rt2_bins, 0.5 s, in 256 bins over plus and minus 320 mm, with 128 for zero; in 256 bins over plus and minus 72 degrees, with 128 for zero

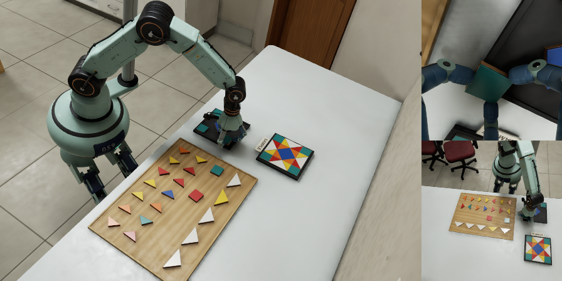R 393 313 36, 0 -1 -100, -25 97 -1, 42, tips 0 -29 133, 25 14 132, -26 14 132. Base. Camera 987 -475 1036, -45 53 -72, 70 71 8

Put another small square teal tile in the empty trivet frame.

0 126 132 125 128 128 127 206 128 128 128 128 128 128 128 128 128 128 128 128
